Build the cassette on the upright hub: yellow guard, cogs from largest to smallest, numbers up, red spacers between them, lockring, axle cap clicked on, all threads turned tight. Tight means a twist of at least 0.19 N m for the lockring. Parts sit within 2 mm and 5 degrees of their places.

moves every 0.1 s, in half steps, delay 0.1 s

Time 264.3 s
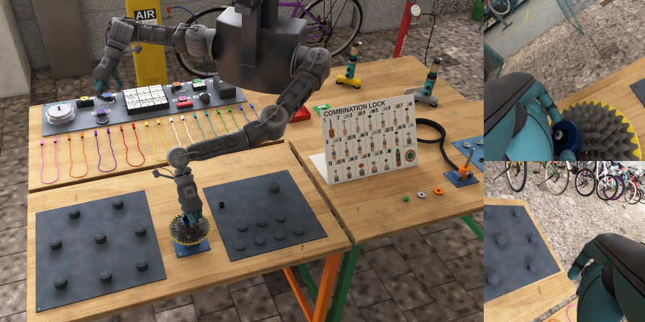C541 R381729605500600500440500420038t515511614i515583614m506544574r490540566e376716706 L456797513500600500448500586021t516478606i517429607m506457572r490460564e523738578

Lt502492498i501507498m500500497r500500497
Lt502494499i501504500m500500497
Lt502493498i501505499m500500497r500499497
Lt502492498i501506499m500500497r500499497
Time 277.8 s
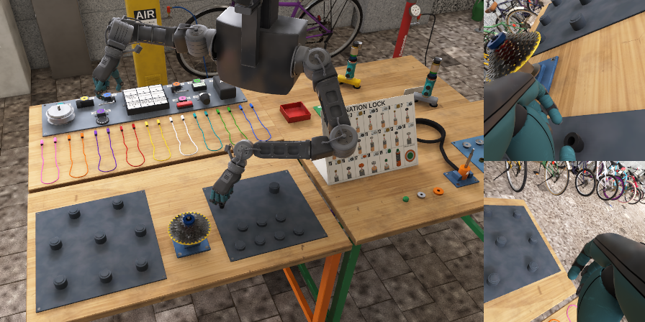C541 R381729605500600500440500420038t515511614i515583614m506544574r490540566e376717706 L483818558501600500567499575018t517476607i517430608m506457574r490460566e589756571

L499526497499500502500
L499530497
L501526498t501494500i501506500
L502520496t501488500i502512500
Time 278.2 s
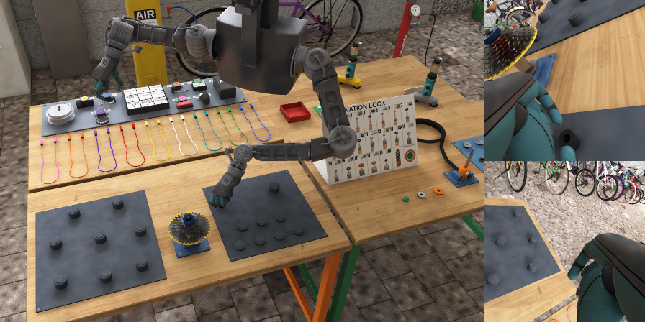C541 R381729605500600500440500420038t515511614i515583614m506544574r490540566e376717706 L483823558500600500567500575017t517476607i517430608m506457574r490460566e589758572

L501512498t501490500i501509500
Lt500500499i500500499m500500499
Lt500498497i500503497m500500497r500500497
Lt501494495i501507495
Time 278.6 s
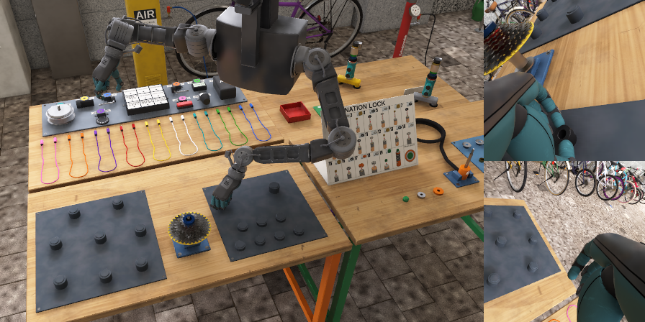C541 R381729605500600500440500420038t515511614i515583614m506544574r490540566e376717706 L483825557500600500567500575008t517470607i518436608m506457574r490460566e589758573

Lt501494497i501506497m500500497r501500497
Lt501491497i501509497m500500497r500500497
Lm500500497
L500496500m500500497r500500497
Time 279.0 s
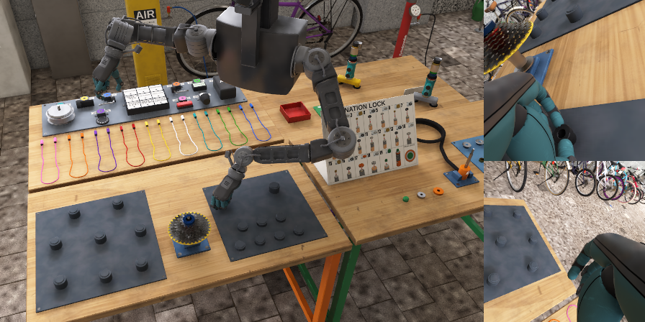C541 R381729605500600500440500420038t515511614i515583614m506544574r490540566e376717706 L483825557500600500567500575007t518469606i518437607m506457569r490460561e589758573

L500492500m500500497r500499497
L500482500
L500474500m500500497r500499498
L500468500
